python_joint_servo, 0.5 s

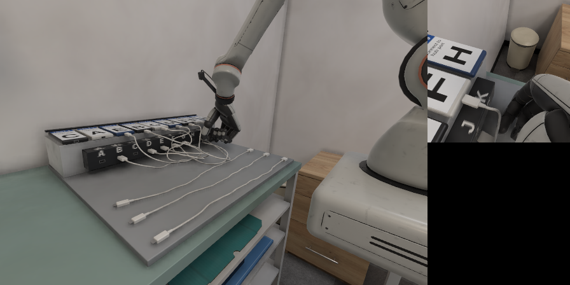R joints 6 25 117 -56 28 132, 646 -103 36, 40 29 -87, -1 -95 -32, 6, tips 18 46 154, 25 85 156, 9 61 105, -14 57 94, -30 55 85. Torso joints 508. Base. Camera 122 486 254, 62 -74 -27, -76 -65 5
arm.servo_j([0.104, 0.444, 2.043, -0.970, 0.482, 2.297])
arm.gripper.move(0.006)
arm.move_thumb(0.018, 0.046, 0.154)
arm.move_index(0.025, 0.085, 0.156)
arm.move_middle(0.009, 0.061, 0.105)
arm.move_ring(-0.014, 0.057, 0.094)
arm.move_little(-0.030, 0.055, 0.085)
torso.move(0.508)
base.move(0.000, 0.000, 0.000)

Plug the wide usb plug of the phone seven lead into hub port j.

arm.servo_j([0.109, 0.420, 2.036, -0.929, 0.502, 2.238])
arm.gripper.move(0.004)
arm.move_thumb(0.036, 0.048, 0.156)
arm.move_ring(-0.014, 0.058, 0.094)
arm.move_little(-0.029, 0.055, 0.085)
